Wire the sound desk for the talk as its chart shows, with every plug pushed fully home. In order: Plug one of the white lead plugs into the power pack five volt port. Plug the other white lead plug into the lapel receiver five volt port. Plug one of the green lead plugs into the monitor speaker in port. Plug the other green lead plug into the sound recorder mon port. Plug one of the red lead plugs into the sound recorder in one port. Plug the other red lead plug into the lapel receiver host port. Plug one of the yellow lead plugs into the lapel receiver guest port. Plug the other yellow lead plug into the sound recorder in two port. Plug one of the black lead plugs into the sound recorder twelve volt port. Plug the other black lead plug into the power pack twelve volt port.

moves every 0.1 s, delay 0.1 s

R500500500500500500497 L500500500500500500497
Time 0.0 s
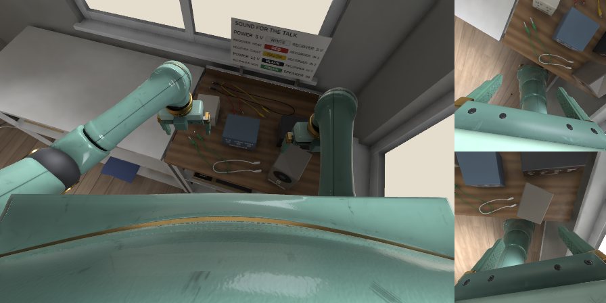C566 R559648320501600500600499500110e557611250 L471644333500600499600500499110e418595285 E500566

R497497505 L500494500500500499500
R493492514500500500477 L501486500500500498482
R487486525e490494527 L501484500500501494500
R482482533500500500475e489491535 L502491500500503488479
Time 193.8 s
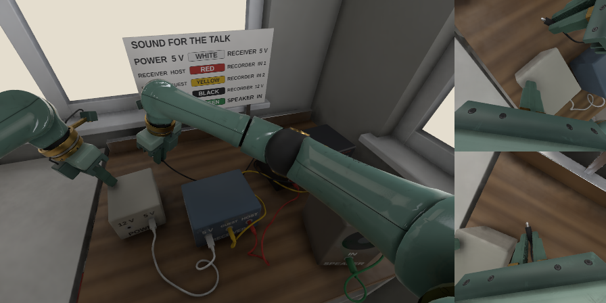C541 R454604362478596517556498583011e532565328 L431600336528595512587480455000e400550259 E472541

R523487452505531495500
R521492448505528496500
R520495448505522497500
R518498446503513498500
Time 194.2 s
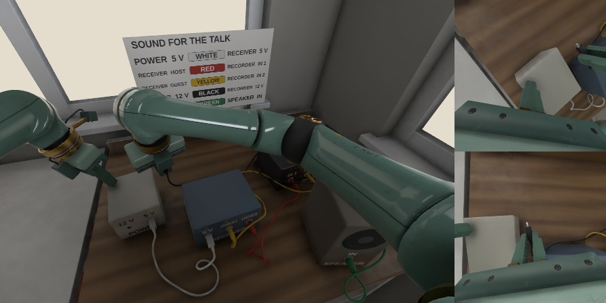C541 R463597342494595531585489551011e537559331 L431600336528595512587480455000e400550259 E472541

R516499445
R512499444
R506498443e480481496
R491495448e466482490 L500501499
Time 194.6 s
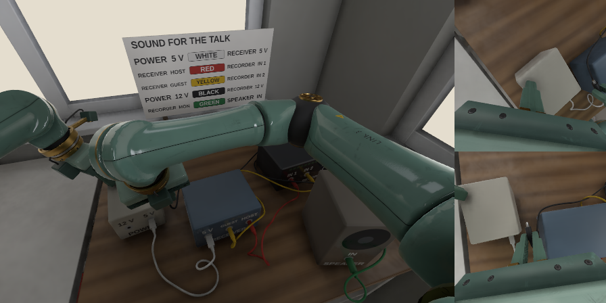C542 R469597320498594535590487541011e535550332 L431600336528595512587480455000e399550259 E472541

R475492457e457484484 L500502499
R461491475e457491481 L500503500
R456492492e464499481 L500505500
R463496504e476505486 L500506500
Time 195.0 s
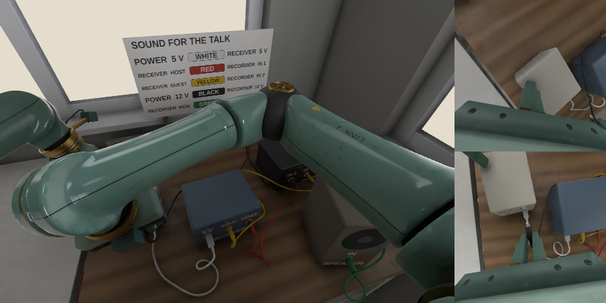C541 R460594303499594534590486541011e519543327 L431600337528595513587480455000e400551259 E472541

R475499508e486508491 L500507500
R487500507500500501500 L500508500
hold
hold
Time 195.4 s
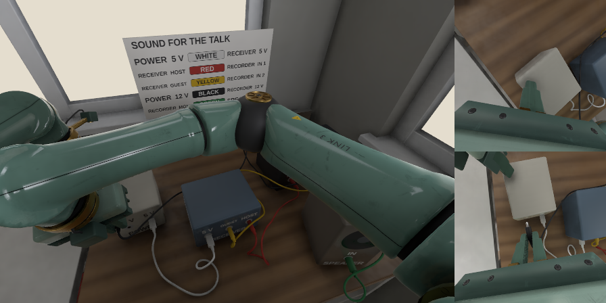C541 R449593305499594533590486541011e512545322 L431600337528595513587480455000e399551259 E472541

hold
hold
hold
R499500503
hold
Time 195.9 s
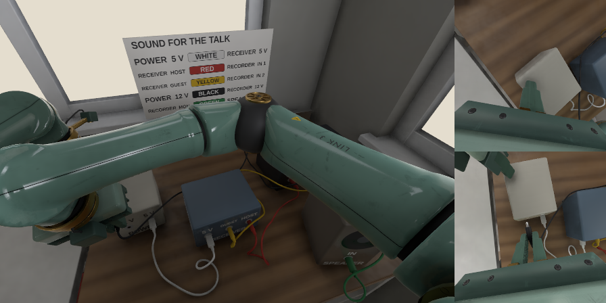C541 R449593305499594534590486541011e512546323 L431600337528595513587481455000e399551259 E472541

hold
hold
R499509501
R500518501
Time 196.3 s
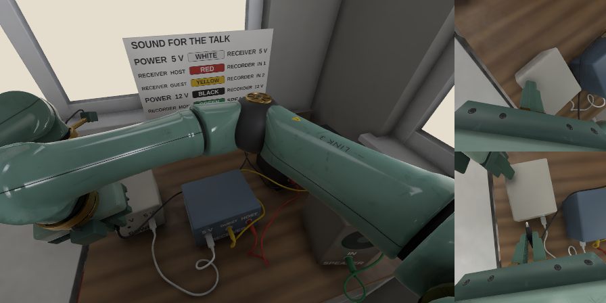C541 R449593306499594534590487541011e512546323 L431600337528595513587481455000e399551259 E472541

R500527500 L500509500
R500531500e502527496 L500510500
R500531501e502527495 L500512500
R500527502e503523496 L500513500
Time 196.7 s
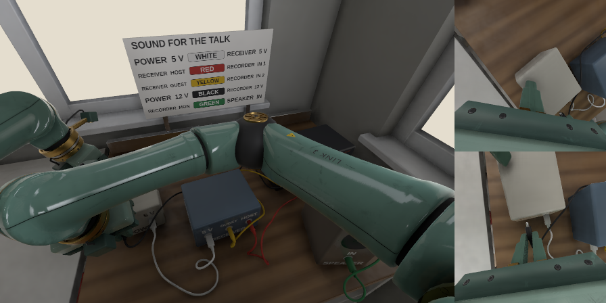C541 R449605306499594534590486541011e512554322 L431601337528595513587481455000e399551260 E472541

R499520503e502517497 L500514500
R498513504500500500500 L500515500
R499506504
hold
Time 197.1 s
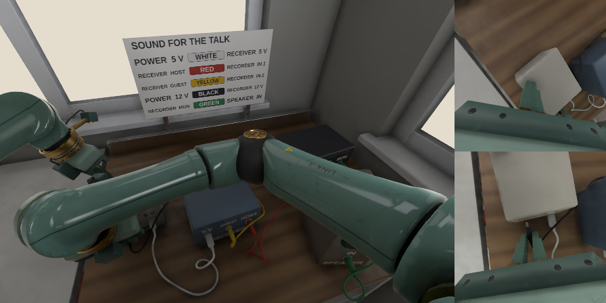C541 R448612307499594534590486541011e513561321 L431601337528595514587481455000e399551260 E472541

hold
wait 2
R498500502
R497501505
R496501507
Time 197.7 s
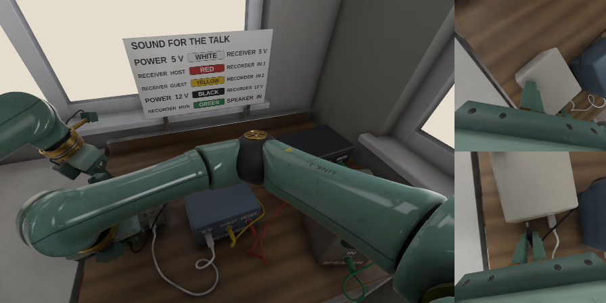C541 R448612308499594534590486541011e513562320 L430601337528595514587481455000e399551260 E472541

R496501508
R496500508
R496500508
hold
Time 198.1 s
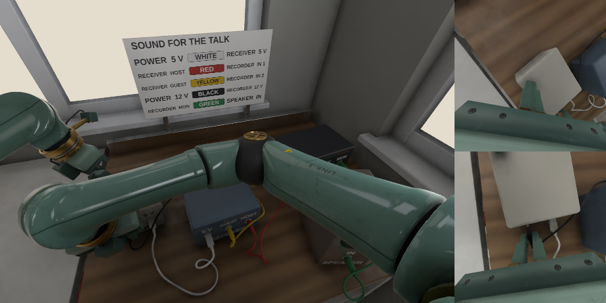C541 R447613309500595533590486541011e513562320 L430601337528595514587481455000e399551260 E472541

R496500507
R496500508
hold
R496500509
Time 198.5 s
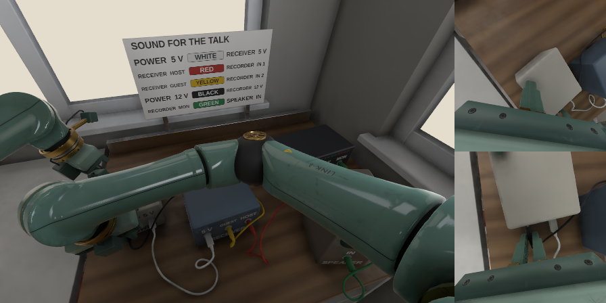C541 R447612310501595532590486541011e513562320 L430601337528595514587481455000e399551260 E472541

hold
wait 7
R497500507
R497500505
R498500504
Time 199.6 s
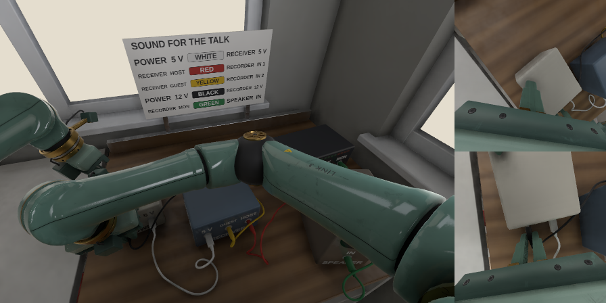C541 R447612310501595532590486541011e513562320 L430601337528595514587481455000e399551260 E472541

hold
R498500504
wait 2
R498501504
R498502504
R498503504
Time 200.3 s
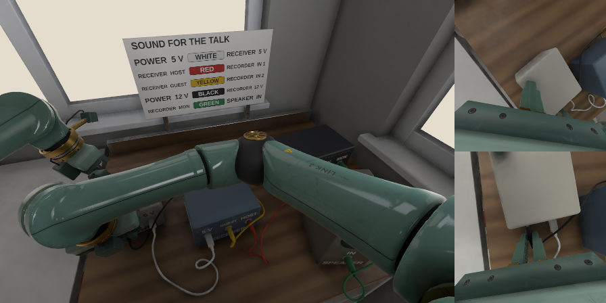C541 R447613310500594533590486541011e513562320 L430601337528595514587481455000e399551260 E472541

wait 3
R498502503
R497502503
R496501502
R496501502500499500500
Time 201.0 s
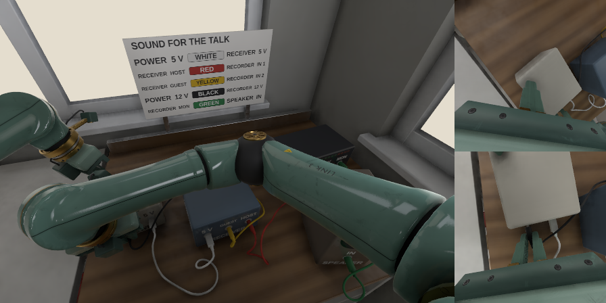C541 R447613310500594534590486540011e513562320 L430601337528595514587481455000e399551260 E472541

hold
hold
R497501504 L500515500
R497501506
hold
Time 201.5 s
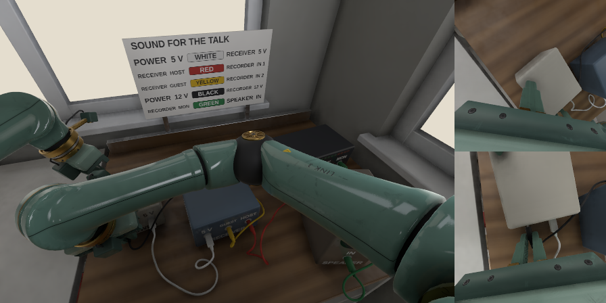C541 R447613310501594533590485540011e512562320 L430601337528595514587481455000e399551260 E472541

R496501507
R496501508
hold
hold
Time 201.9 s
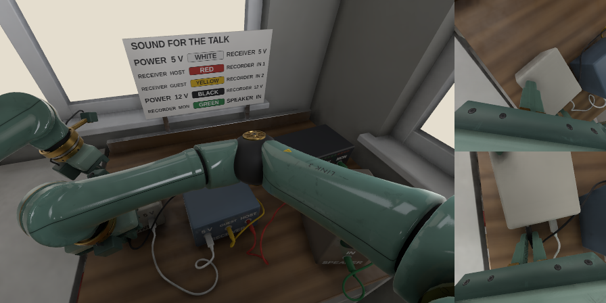C541 R447613310501595532590485541011e512562320 L430601337528595514587481455000e399551260 E472541

hold
R495501509
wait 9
R496501507
R496500505
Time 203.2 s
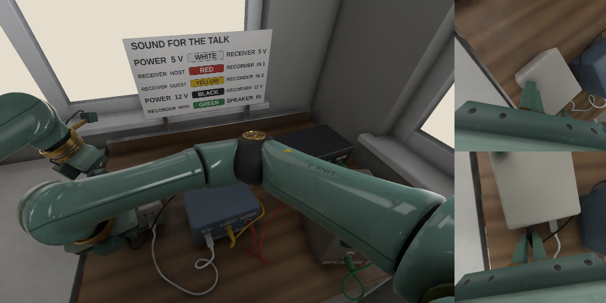C541 R447613310501595532590485541011e512562320 L430601337527595514587482455000e399551260 E472541

R496499504
hold
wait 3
R498498504
hold
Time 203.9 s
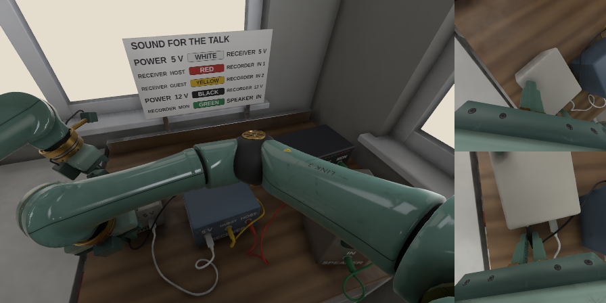C541 R447612309501595533590485540011e512562320 L430601337528595514587481455000e399551260 E472541

hold
R498498503
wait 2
R499498504
R500499504
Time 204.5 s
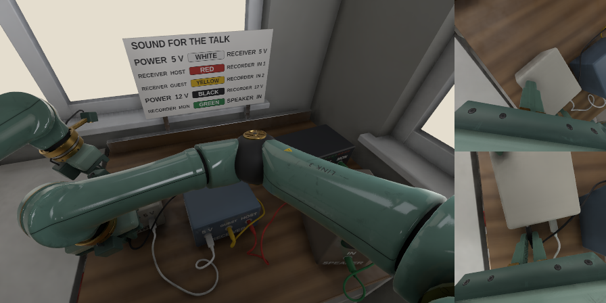C541 R447612309500595533590486541011e513562320 L430600337528595514587481455000e399551260 E472541

R500499505
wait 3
R500500505
R500502505
hold
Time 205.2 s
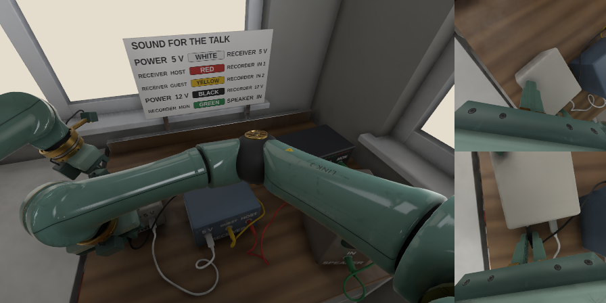C541 R447612310499595533590486542011e514562321 L431601337528595514587481455000e399551260 E472541

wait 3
R500503505
R500504505
hold
R500504505
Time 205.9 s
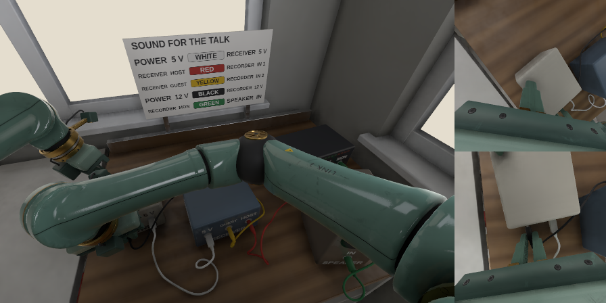C541 R447613310499594533590486541011e513562321 L430601337528595514587481455000e399551260 E472541

hold
hold
R498504504
R496504503
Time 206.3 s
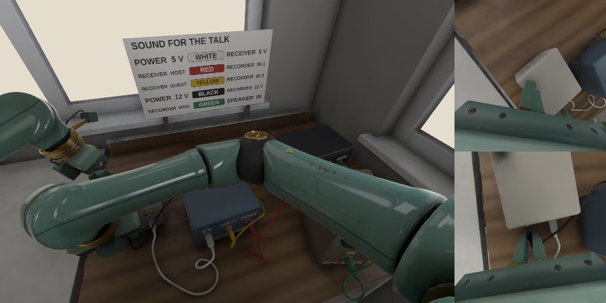C541 R447613310499594533590486541011e513562321 L430601337528595514587481455000e399551260 E472541

hold
R496503503
hold
hold
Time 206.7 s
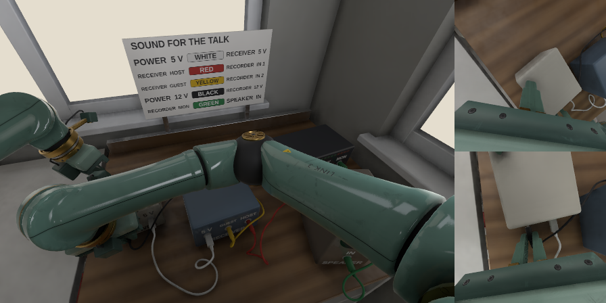C541 R447613310500594534590485540011e512562320 L430601337527595514587481455000e399551260 E472541

R497502504
R497502506
R496501507
hold
R496502508
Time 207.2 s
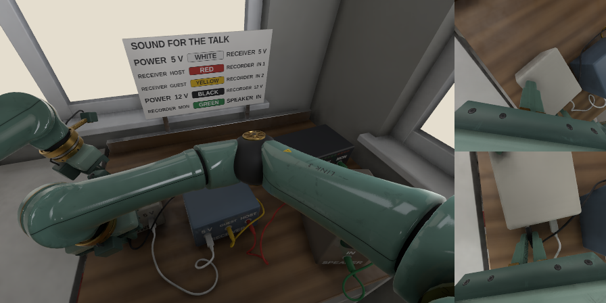C541 R447613310501594533590485540011e512562320 L430601337528595514587481455000e399551260 E472541

hold
R496501506
R496501506
R496501507
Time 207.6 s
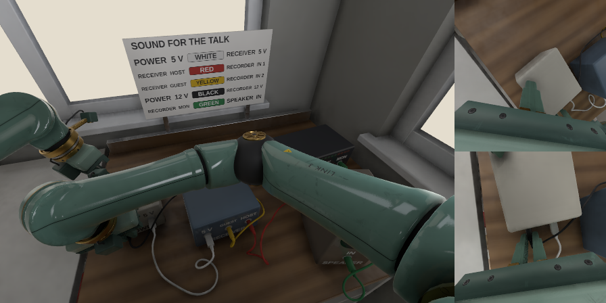C541 R446613311501594533590485541011e512562320 L430601337528595514587481455000e399551260 E472541

R496501508
hold
R495502508
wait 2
R495501509
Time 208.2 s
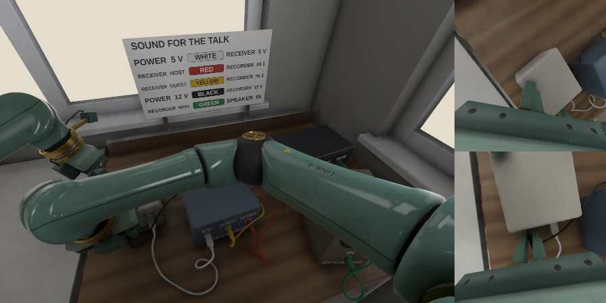C541 R446613311501595532590485541011e512562320 L430601337527595514587482455000e399551260 E472541

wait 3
R500501504
R503501501502499502515
R504501500
hold
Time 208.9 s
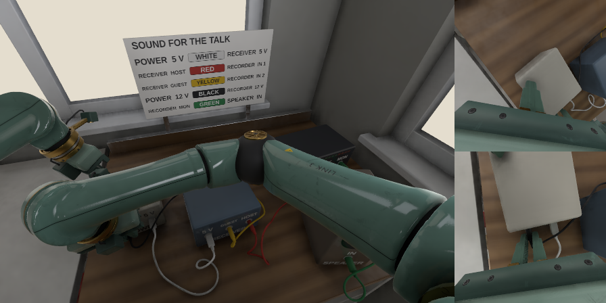C541 R447613310499594533590486541013e514562321 L431600337528595514587481454000e399551259 E472541

hold
hold
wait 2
R499501501
hold
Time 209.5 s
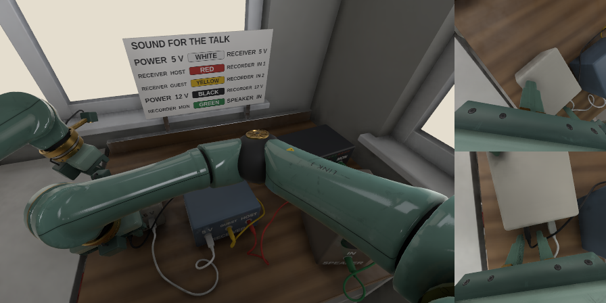C541 R448613310499594534590486541026e514562321 L430601337528595514587481455000e399551260 E472541

R498502501
hold
R499501501
hold
R500499501 L500514499
R500489499 L500505499
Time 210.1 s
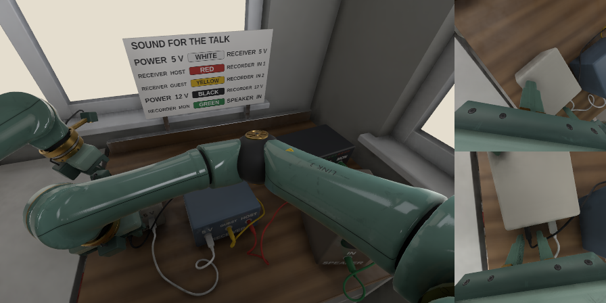C541 R448613310499594534590486541026e514562321 L430600337528595514587481455000e399551259 E472541

R501476497 L500493499
R502461495 L500476499
R503451493500500499517e496461505 L501459499500500500530
R504448492e496458502 L501455499
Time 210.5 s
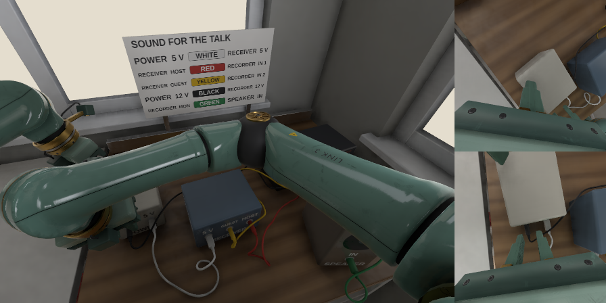C542 R449601308499594534590486541028e514554322 L431594336528595513587480455000e399548259 E472541

R503453492500500500518e497460500 L501460499500500500540
R502461494e498466499 L500468500500500500530
R502474495 L501478499
R501487498 L501489500
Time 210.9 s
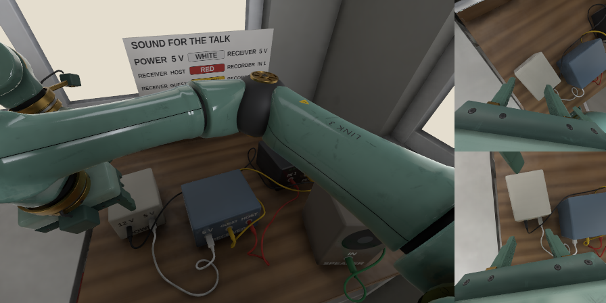C541 R450582306499594534590486541060e513536323 L431578336528595513587481455060e400538260 E472541

hold
L500500500
R501500500
hold
hold
